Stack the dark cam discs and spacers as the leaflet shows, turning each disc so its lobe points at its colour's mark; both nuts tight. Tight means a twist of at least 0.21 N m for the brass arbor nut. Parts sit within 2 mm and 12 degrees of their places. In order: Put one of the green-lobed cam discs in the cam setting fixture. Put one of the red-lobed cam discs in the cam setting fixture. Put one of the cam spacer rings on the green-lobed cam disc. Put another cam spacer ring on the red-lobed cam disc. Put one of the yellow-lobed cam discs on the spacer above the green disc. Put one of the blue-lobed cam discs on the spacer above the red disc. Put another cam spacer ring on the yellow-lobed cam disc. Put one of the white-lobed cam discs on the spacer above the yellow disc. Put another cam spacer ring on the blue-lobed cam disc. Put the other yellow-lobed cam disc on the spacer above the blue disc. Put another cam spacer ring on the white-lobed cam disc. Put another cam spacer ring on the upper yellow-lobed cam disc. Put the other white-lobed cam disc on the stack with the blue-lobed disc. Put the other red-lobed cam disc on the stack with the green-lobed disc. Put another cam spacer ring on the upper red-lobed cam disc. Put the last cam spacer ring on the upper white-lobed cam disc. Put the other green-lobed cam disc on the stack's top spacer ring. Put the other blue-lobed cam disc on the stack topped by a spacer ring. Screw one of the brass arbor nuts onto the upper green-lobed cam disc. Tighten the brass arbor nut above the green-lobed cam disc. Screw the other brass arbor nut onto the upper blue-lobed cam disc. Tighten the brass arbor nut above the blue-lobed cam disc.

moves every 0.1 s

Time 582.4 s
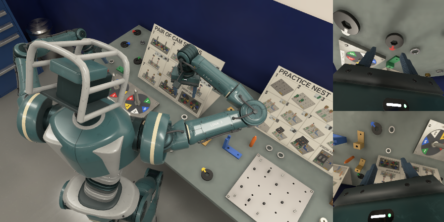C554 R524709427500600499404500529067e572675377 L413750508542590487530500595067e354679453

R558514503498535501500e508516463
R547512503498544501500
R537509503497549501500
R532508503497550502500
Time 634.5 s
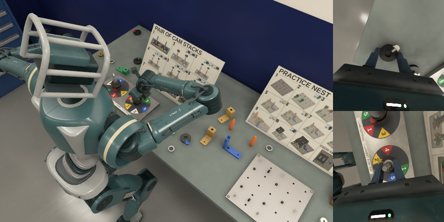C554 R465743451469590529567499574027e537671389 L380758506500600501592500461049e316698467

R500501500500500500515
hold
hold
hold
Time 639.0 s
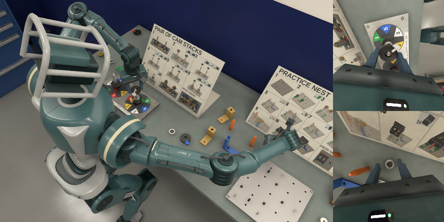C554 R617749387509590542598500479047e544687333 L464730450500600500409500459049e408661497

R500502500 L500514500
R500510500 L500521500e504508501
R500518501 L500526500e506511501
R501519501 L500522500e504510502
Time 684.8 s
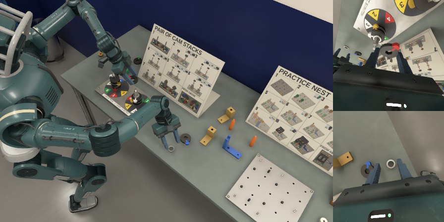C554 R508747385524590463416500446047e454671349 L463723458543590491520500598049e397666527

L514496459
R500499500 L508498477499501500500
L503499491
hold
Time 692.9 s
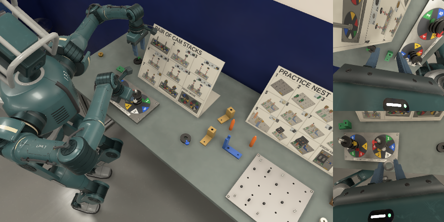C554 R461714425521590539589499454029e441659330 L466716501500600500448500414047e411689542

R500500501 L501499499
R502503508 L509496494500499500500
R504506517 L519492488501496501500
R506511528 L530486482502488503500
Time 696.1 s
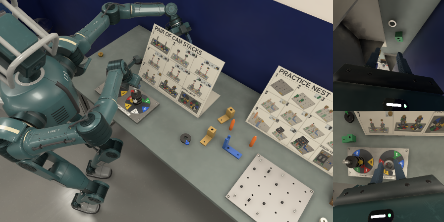C554 R467722449521590538589499454029e446664355 L528729518542571444580500560047e432684535

L500552500e507509497
L500543500e507512497
L500530500
L500515500
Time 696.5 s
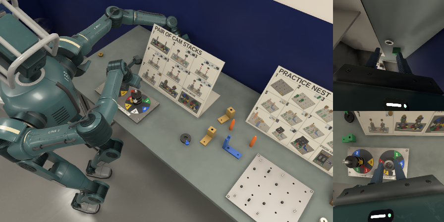C554 R467722450521590538589499454029e446664355 L528747519542571444580500560047e434688533

hold
L500500500
hold
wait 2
R500509500
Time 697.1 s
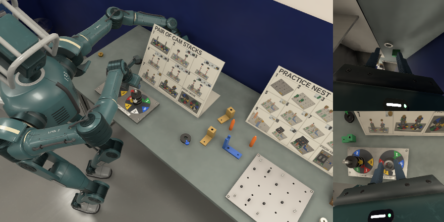C554 R467722449521590538589499454029e446664355 L528748519542571444580500560047e435689533

R499517500 L500500499
R499518501 L505504493
R500514500e502504501 L509509486e508507495
R500512500e501501502 L510514484e510511493
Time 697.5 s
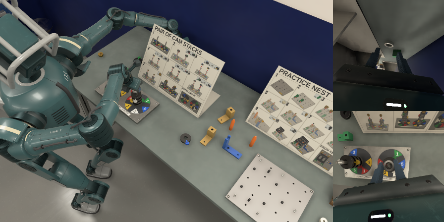C554 R467728450521590538589499454029e447667355 L530750516542571444580500560047e436690532

R500512500 L508517487e509511494
R500512500 L505515492e508508495
R500510500 L502511497500500500471e504506497
Le502503499
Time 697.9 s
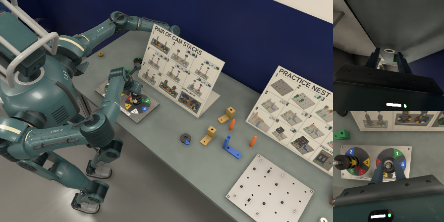C554 R467733449521590538589499454029e448668356 L532756512542571444580500560044e439693530

R500502500
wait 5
R500500500500500500513
hold
hold
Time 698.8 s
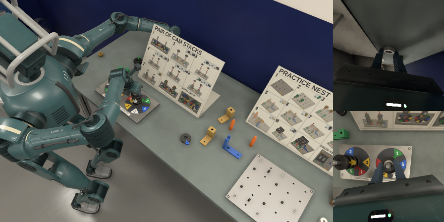C554 R467733449521590538589499454029e448668356 L532756512542571444580500560028e439694530

hold
hold
hold
hold
hold
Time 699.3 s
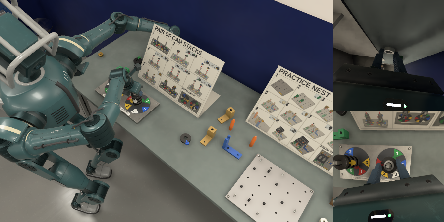C554 R467733449521590538589499454042e448668356 L532756512542571444580500560028e439694530

R500495500 L500495500
R500487499 L500485500
R502480494500501500500 L496474503
R505479485500502500500 L491466508
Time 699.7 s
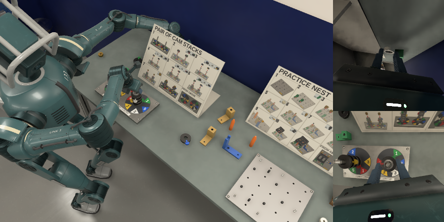C554 R467728448522590538588499453042e447666354 L531749513542571444580500560028e437692531

R510482472500505500525 L480463516
R515488457500510500500 L469461522
R518494447500516500500 L458463526
R520499441499522500500 L452468526
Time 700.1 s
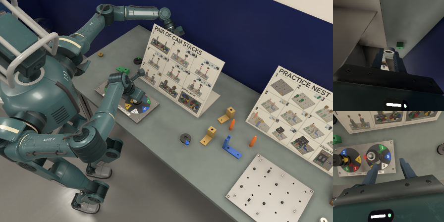C554 R473723429528590534579499439065e445662340 L517733522543571444580500560028e423688539

R520503440499527500500 L448472524
R520505440500531500500 L445475521
R520507441500535500500e485490473 L442478516499504500500
R520508441500538500500e487491480 L440481511499509500500
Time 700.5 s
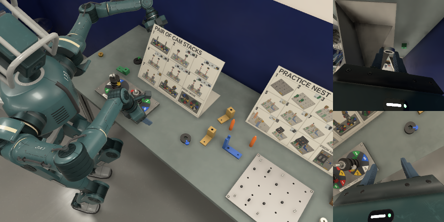C554 R482725404541590518543499410067e439659326 L494723530541571443582499558028e401689544

R520508443499539500500e490494485 L439484504500514501500e463508501
R520509444499540500500e493497488 L438486497500520501500e469508499
R519509445500540500500e495499492 L439489489500526501500e476506498
R518509447500540500500 L441491480499531501500e482503498
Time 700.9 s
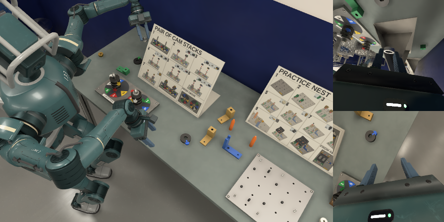C554 R489729380544589494487499401067e435657320 L469718528522571434595500532028e387692543

R518509447500540500500 L446493470499535501500e488502498
R518510446500540500500 L452496461499538501500e498500500
R519511444499539500500 L460497454499541500500e507499501
R519512442499539501500 L469499449500541501500e520499502
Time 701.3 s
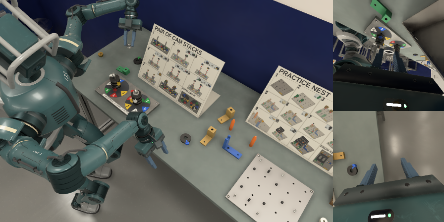C554 R497733357534590471435499424067e435660318 L450716511485571431598500478028e384693543

R520509442500537500500 L480499445500541500500
R520511441500534500500 L488501443499541501500
R520511440499530500500 L496502442499541501500
R521510440499526500500 L503501442499540501500
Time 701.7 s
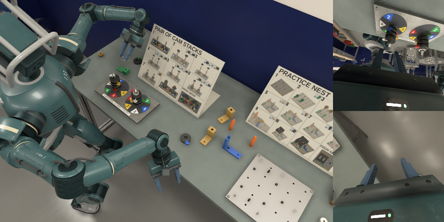C554 R505737332516590459407499463067e437665316 L446717487449571452569501428028e402689543

R520509442500521500500 L510501441499540500500
R519507445500515499500 L516501440499539500500
R515505455500508499500 L522501440499537500500
R511502468499503499500 L527500442499534500500
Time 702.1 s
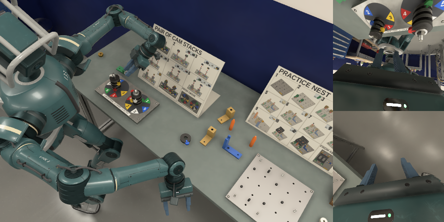C554 R512740311508590457402500481067e438672314 L454717463431571485521500402028e438684531

R507500481 L532500444500531500500
R503500492500500500500 L535500447500526500500e557489429
L537499450499520500500e543478428
R500499501 L538498455499514499500e529471433
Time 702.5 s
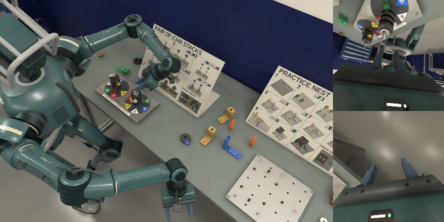C554 R513740308508590456402500482067e438674314 L468717442429570510486500401028e464678502

L533498464500509499500e518472442
L525499475500504499500e509480458
L516499486e504488475
L508499494499500499500
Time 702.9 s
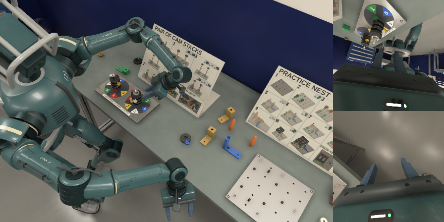C554 R513740308508590456402500482067e438673314 L477716432430570514480500402028e469670483

hold
hold
hold
B499500504
B496501514
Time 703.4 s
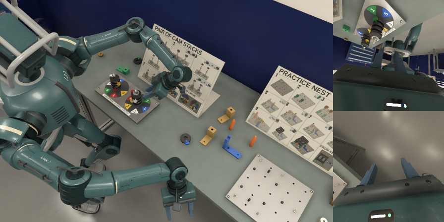C554 R513740309508590457402500481067e438673314 L477716433431571514481500402028e469669483

B492502528
B487504542
B484504555
B481505565
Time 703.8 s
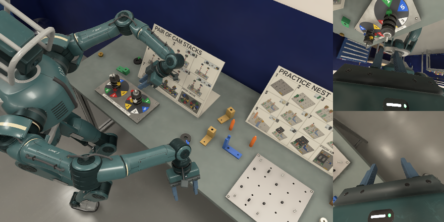C554 R520740331514590458405500468067e444673324 L468716449430571504494500400028e456669495

B479505572
B478505575
B478505575
B479505572
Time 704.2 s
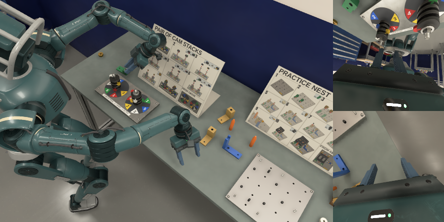C554 R526740369523590462414500449067e453673345 L450716473430571489515500401028e428669515

B481505566
B484504556
B487503544
B491502530
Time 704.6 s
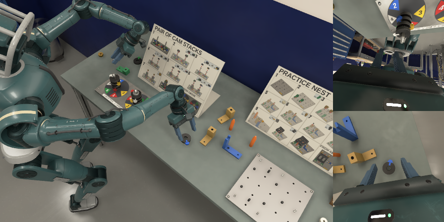C554 R524739395528590466423500436067e456673363 L433716487433571479530500405028e403669526

B496501515
hold
hold
hold
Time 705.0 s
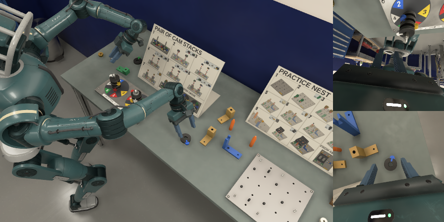C554 R525740398529590466424500435067e457673365 L432716488433571478532500405028e399669527

hold
hold
hold
R500508500 L500504493
R500517501 L501508486
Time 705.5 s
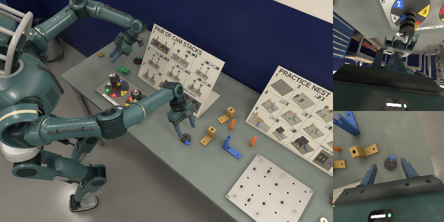C554 R524740398529590466424500435067e457674365 L432716487433571478532500405028e399670527

R500521501 L502512478
R499517501 L502513474
R499510501 L501511476
L501506483500499500500
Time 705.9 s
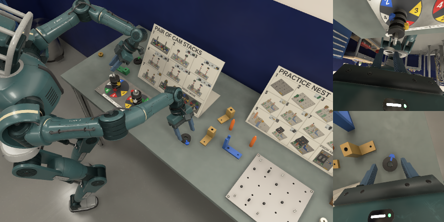C554 R524747398529590466424500435067e457677367 L433721477433571478531500405028e403672523

L501502492
hold
hold
L500500500
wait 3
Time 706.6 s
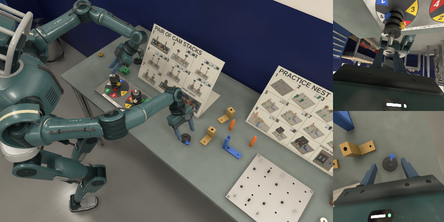C554 R524748398529590466424500435067e457677367 L433722475433571477532500405028e404672522

L500509500
L500518499e503505498
L500518500
L501513500
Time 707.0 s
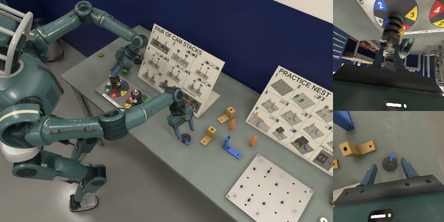C554 R524748398529590466424500435067e457677367 L433728475433571477532500405028e405674522

L500512500
L500512500
L500511500
L500510500
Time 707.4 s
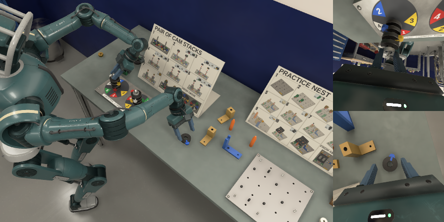C554 R524747398529590466424500435067e457677367 L433732475433571477532500405028e405677522

L500506500
hold
L500501500
hold
L500501500500500500514
hold
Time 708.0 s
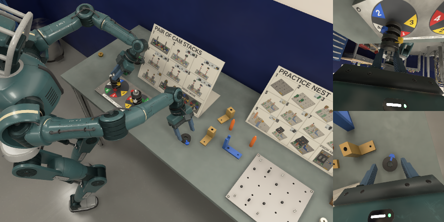C554 R524747398529590466424500435067e457677367 L433733475433571477532500405032e405678522

hold
hold
L500498500
L500489500
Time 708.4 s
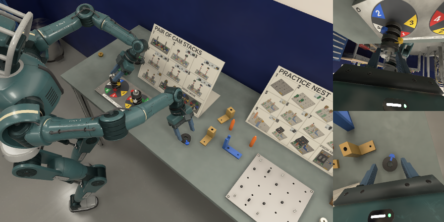C554 R524748398529590466424500435067e457677367 L433733475433571477532500405042e405678522

L500478501500499500525
L502466504501495499500
L504460507501490498500e487478509
L506464513501486497500e485479512
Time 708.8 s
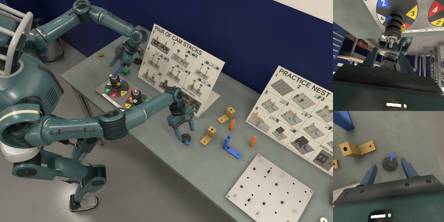C554 R524748398529590466424500435067e457677367 L434721477436572473539501408062e402671524

L509475519501484497500
L513488526502480497500
L516499532503476496500
L517510536504471495500
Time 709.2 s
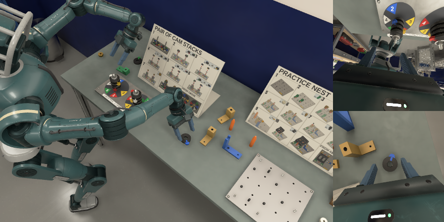C554 R524748398529590466424500435067e457677367 L439715487449576459563501423067e395668531

L518518538505466495500
L518523537506463496500e471505523
L517526536507462496500e471501520
L517528534508463497500
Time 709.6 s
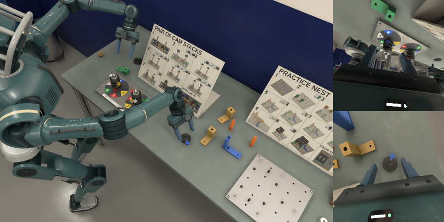C554 R524748398529590466424500435067e457677367 L446723502479582447593500464067e383670540

L517530535508463498500
L518534537508464499500
L518536538508466500500
L518536536506473500500
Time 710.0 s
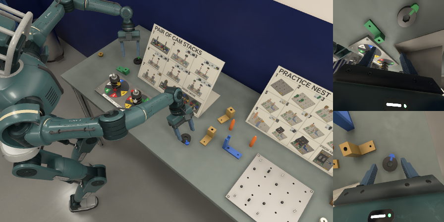C554 R524747398529590466424500435067e457677367 L453737517507588453599501515067e376674545

L516533532504481500500
L512527524503489500500
L508519516
L504509508
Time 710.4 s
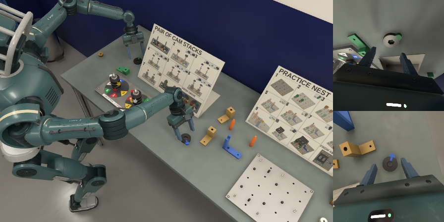C554 R524747398529590466424500435067e457677367 L458749528515590459594500534067e378679545

L501502502500500500500
hold
L500500500
hold
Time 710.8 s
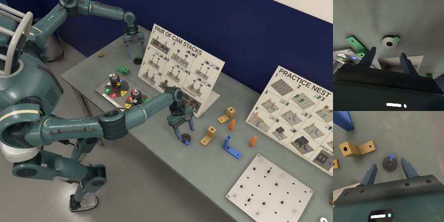C554 R524747398529590466424500435067e457677367 L458749529515590459594500534067e379679545

hold
hold
L499510500
L499520500
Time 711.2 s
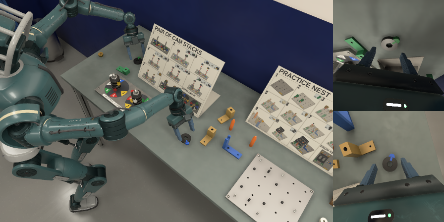C554 R524747398529590466424500435067e457677367 L458752529514590459594500534067e379680545

L499521500
L500514500500500500472
hold
L500502500
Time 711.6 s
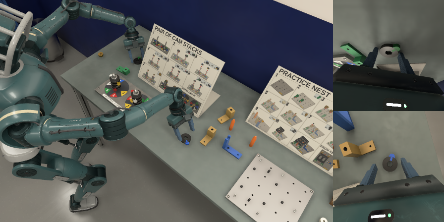C554 R524748398529590466424500435067e457677367 L458757529514590459594500534051e380683544

hold
hold
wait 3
L500490500
L499478500500502500500
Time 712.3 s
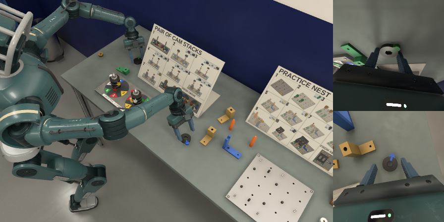C554 R524748398529590466424500435067e457677367 L458756529514590459594501534049e379682545

L496465498500510499500
L491460496499520500500
L485465494499530500500
L481474492500536500500
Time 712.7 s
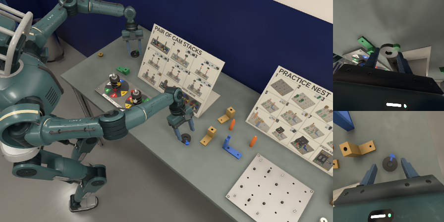C554 R524747398529590466424500435067e457677367 L454741528504590456600500509049e379678544

L479483491500539500500e511492493
L480487490500540501500
L481491490500540501500
L482492490500540500500
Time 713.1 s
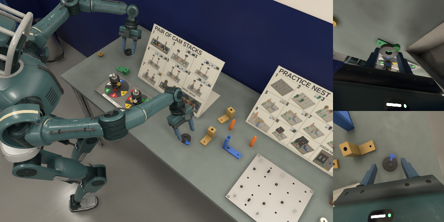C554 R524748398529590466424500435067e457677367 L446736524479590461588500453049e383675541

L483494489500540500500e509494493
L484495489500540500500e509493493
L485495489500539500500e509492493
L486495489500539500500e506493494
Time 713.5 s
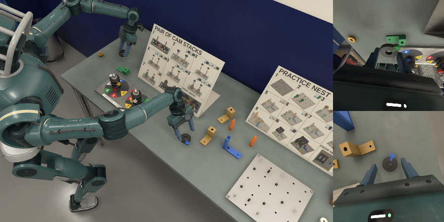C554 R524748398529590466424500435067e457677367 L439733519462590479548500413049e387673539

L486495489500539500500e505493495
L487495488500539501500e504493495
L488495487500539501500e503491495
L489494487500540500500
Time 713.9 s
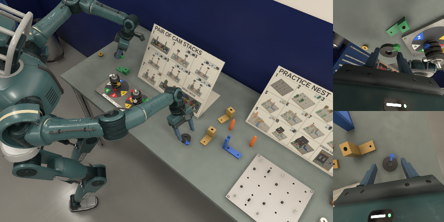C554 R524748398529590466424500435067e457677367 L434732514456590503493500400049e388670537

L490493487500540500500
L491493486500539500500e501485494
L493492485499539500500e500479492
L494492484499539501500e499483494
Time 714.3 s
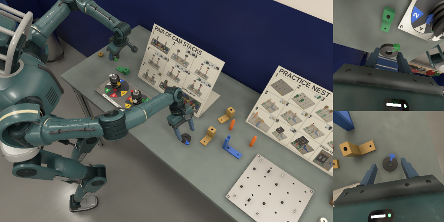C554 R524748398529590466424500435067e457677367 L430729508466590526440500420049e388664534

L494492484500539501500e499489496
L496492483500539500500e499491497
L498490482500539500500e498491497
L499490481500538500500e498492498
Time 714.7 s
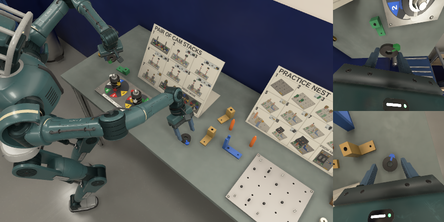C554 R524748398529590466424500435067e457677367 L429725501485590541406500466049e388660533

L501490480500539500500e498493498
L502490478499539500500e498493498
L504491476500539500500e499493497
L507491473500538500500e501494496
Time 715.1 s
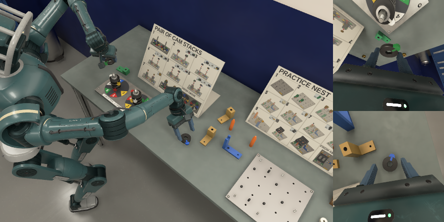C554 R524747398529590466424500435067e457677367 L430721492510590542402501522049e387657532

L510495469500534501500e507497492
L512500466500528500500e513498488
L510505470500518500500
L507507478
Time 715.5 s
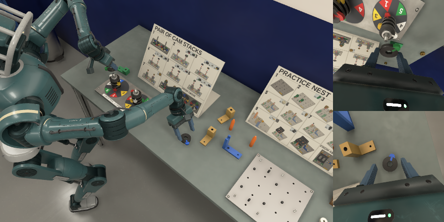C554 R524747398529590466424500435067e457677367 L434721479526590536419500559049e392656527

L504506489499502500500
hold
hold
hold
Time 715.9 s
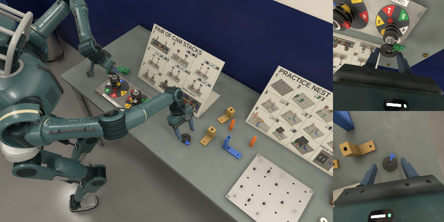C554 R524747398529590466424500435067e457677367 L435722476527590534420501560049e394656526

hold
hold
hold
L500509500
R500501500 L500518500501500500500
